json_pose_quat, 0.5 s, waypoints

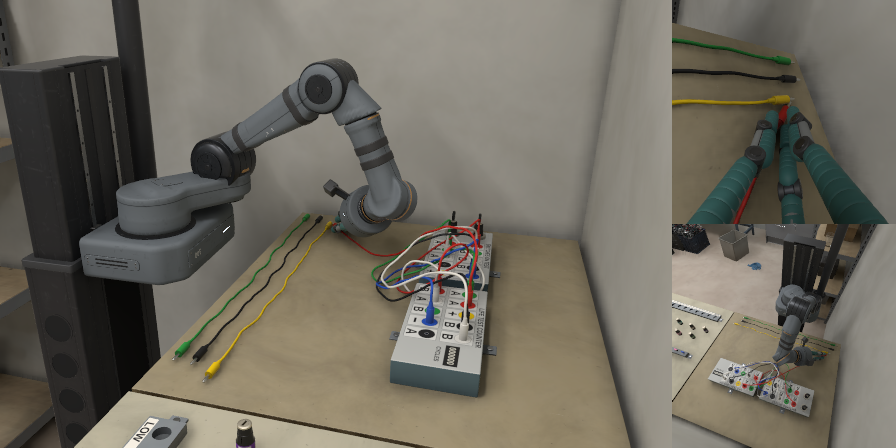R 366 276 839, -50 71 -50, -29 40 87, 14. Base. Camera 670 -971 1340, -23 90 -36, 97 25 1
{"arm": {"position": [0.366, 0.276, 0.839], "rotation": [0.153, 0.263, -0.824, -0.478], "gripper": 0.014}, "base": [0.000, 0.000, 0.000]}

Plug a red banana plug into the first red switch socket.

{"arm": {"position": [0.365, 0.278, 0.836], "rotation": [0.156, 0.262, -0.825, -0.475], "gripper": 0.000}}
